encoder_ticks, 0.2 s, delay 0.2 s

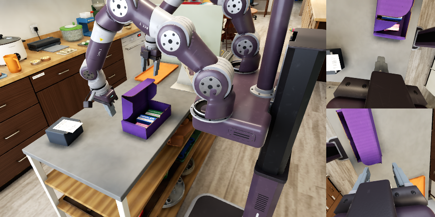R joints -8 21 28 86 7 37 -84, 500 -107 241, 12 9 -99, 99 -5 12, 66. L joints 10 44 3 99 24 38 -121, 485 210 177, 0 -25 -97, -100 3 -1, 0. Torso joints 844. Base. Camera -118 748 673, 46 -71 -53, -86 -51 -5
1952,2290,2367,3031,2126,2464,1089,66,2165,2551,2086,3179,2318,2477,667,0,844,0,0,2048

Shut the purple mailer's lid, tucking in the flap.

1760,2390,2310,2916,2011,2546,1365,66,2164,2554,2083,3176,2301,2481,682,0,844,0,0,2048
